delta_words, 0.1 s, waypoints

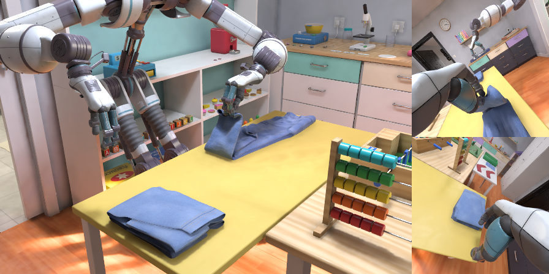R -299 431 1052, -7 100 7, 62 9 -78, 69, tips 21 14 153, 30 102 154, 6 103 155. L 82 485 1392, -27 91 -31, 60 41 69, 0, tips 22 -52 151, 30 -70 154, 6 -68 153. Base. Camera 635, -1 39 92, 100 2 0

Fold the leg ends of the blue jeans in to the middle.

R right 0 tipaway 0 open 1t500500500i500500500m500499500 L right 26 down 26 away 30 tipnear 4 cw 1 tipleft 4t503478490i499519492m500507497 B501500500
